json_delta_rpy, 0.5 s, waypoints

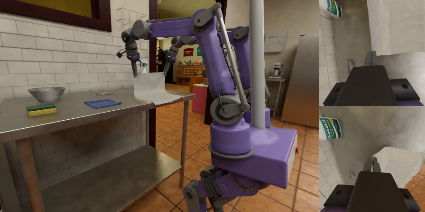R 549 -97 1061, 37 14 -92, -93 0 -38, 6. L 550 181 1061, 34 -37 -86, -93 0 -37, 2. Camera -283 774 1102, 69 -68 -25, -70 -71 2

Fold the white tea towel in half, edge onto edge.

{"right": {"position": {"x": -108.7, "y": -0.5, "z": -18.4}, "rotation": {"roll": 0.0, "pitch": -14.7, "yaw": 0.0}, "grip": 0.05}, "left": {"position": {"x": -107.9, "y": 0.2, "z": -17.8}, "rotation": {"roll": -0.2, "pitch": -14.8, "yaw": 0.1}, "grip": 0.00}}
